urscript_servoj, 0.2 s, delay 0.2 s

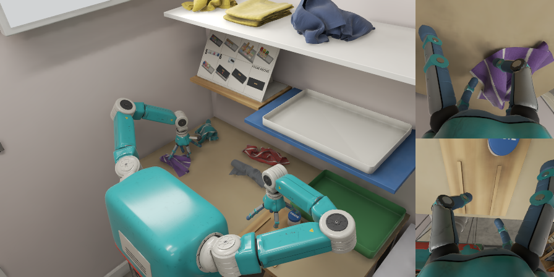R joints 96 66 -75 126 -77 86 30, 370 -197 120, -1 -1 -100, -64 -77 1, 60, tips 0 -37 123, 96 0 109, 0 36 123, -96 0 108. L joints 109 84 -124 99 -70 61 -79, 456 451 36, -1 -1 -100, -21 -98 1, 42, tips 0 28 123, 91 0 113, 0 -28 123, -94 0 111. Torso joints 304. Base. Camera -340 -722 1153, 51 62 -59, 73 -68 -8
servoj([1.6688, 1.1550, -1.3025, 2.2069, -1.3471, 1.5009, 0.5283]) # right
rq_move(134) # right
set_thumb([0.000, -0.037, 0.123]) # right
set_index([0.096, 0.000, 0.109]) # right
set_middle([0.000, 0.036, 0.123]) # right
set_ring([-0.096, 0.000, 0.108]) # right
servoj([1.9093, 1.4723, -2.1657, 1.7214, -1.2177, 1.0602, -1.3730]) # left
rq_move(171) # left
set_thumb([0.000, 0.028, 0.123]) # left
set_index([0.091, 0.000, 0.113]) # left
set_middle([0.000, -0.028, 0.123]) # left
set_ring([-0.094, 0.000, 0.111]) # left
set_torso([0.304])
set_base([0.000, 0.000, 0.0000])

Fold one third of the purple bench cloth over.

rq_move(133) # right
set_thumb([0.000, -0.038, 0.123]) # right
set_index([0.096, 0.000, 0.108]) # right
set_ring([-0.096, 0.000, 0.109]) # right
servoj([1.8696, 1.4637, -2.1685, 1.7205, -1.2319, 1.0206, -1.3805]) # left
rq_move(170) # left
set_index([0.094, 0.000, 0.110]) # left
set_ring([-0.096, 0.000, 0.108]) # left
